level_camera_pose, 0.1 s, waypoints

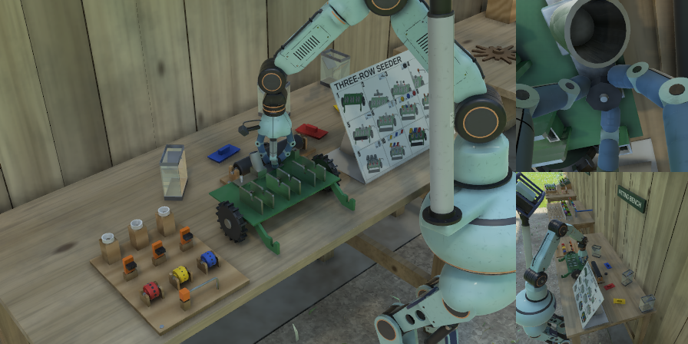R 15 962 1533, 1 100 0, 13 0 99, 25, tips 0 -19 145, 23 1 145, -11 16 144. Base. Camera 1054, -2 55 84, 100 4 0
R504741633501600500513500599025t500500500i500500500m500500500 B500500500

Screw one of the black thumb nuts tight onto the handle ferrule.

R503740634501600499546500589010t500517491i468501484m512476487
